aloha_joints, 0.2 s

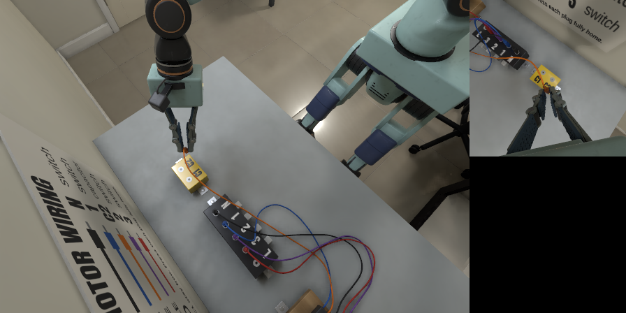R joints 43 48 27 83 -1 43 -79, 627 -188 111, 28 23 -93, 79 -61 9, 11. Torso joints 355. Camera 691 84 620, -24 -31 -92, -76 65 -2
[0.759, 0.840, 0.478, 1.449, -0.023, 0.746, -1.373, 0.08, 0.355]

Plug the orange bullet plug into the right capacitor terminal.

[0.830, 0.928, 0.552, 1.398, 0.067, 0.732, -1.408, 0.00, 0.355]
